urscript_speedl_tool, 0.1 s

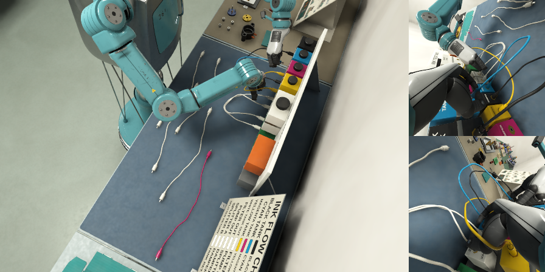R 267 1004 667, 27 93 -26, 42 13 90, 11, tips 18 29 107, 18 66 108, 6 43 74. L 338 944 772, 38 91 -18, 43 0 91, 2, tips 18 -34 106, 19 -57 107, 7 -45 63. Base. Camera 1088, 5 90 43, 100 -6 0

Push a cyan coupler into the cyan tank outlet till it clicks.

speedl(in_tool([0.003, -0.029, -0.010, 0.00, 0.00, 0.00]), a=5) # right
rq_move(226) # right
set_thumb([0.000, 0.000, 0.000]) # right
set_index([0.000, 0.000, 0.000]) # right
set_middle([0.000, 0.000, 0.000]) # right
speedl(in_tool([-0.043, -0.007, 0.025, 0.00, 0.00, 0.00]), a=5) # left
rq_move(255) # left
set_thumb([0.000, 0.000, 0.000]) # left
set_index([0.000, 0.000, 0.000]) # left
set_middle([0.000, 0.000, 0.000]) # left
set_base([0.000, 0.000, 0.00])
